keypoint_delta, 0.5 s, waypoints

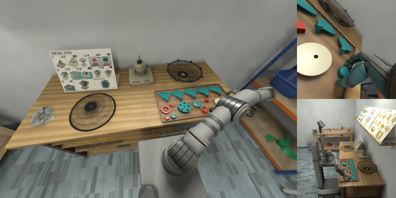R 597 585 443, 0 100 0, -3 0 100, 45, tips 13 11 105, 17 68 105, 3 68 105. Base. Head -9 53. Camera 608, 0 79 61, 100 0 0

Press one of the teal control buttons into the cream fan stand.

R499501501500499524502499474t500513500i500486500m500486500 B500500500
